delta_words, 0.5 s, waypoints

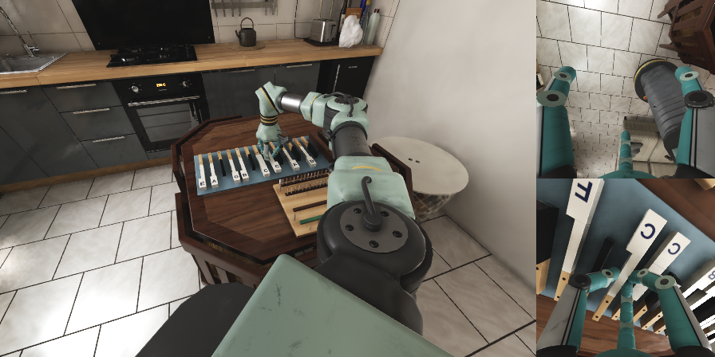R 4 510 677, 0 100 0, -95 0 -30, 9, tips 0 -18 147, 8 6 145, -7 7 145. L -491 215 80, 0 100 0, 56 0 83, 142, tips 0 82 147, 71 -41 147, -71 -41 147. Base. Head -56 43. Camera 1296, 0 68 73, 100 0 0

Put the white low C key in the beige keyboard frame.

R right 23 up 61 near 77 tipaway 0 close 9t500511495i493495495m508494495 L right 0 tipaway 0 B500500500
